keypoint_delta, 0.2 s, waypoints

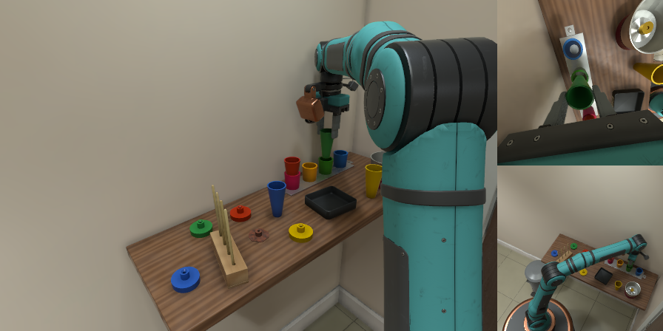R 229 313 883, 0 100 0, 59 0 -80, 45. Base. Camera 458, -2 42 91, 100 6 0

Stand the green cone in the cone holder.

R500512500502499496497499503 B500500500
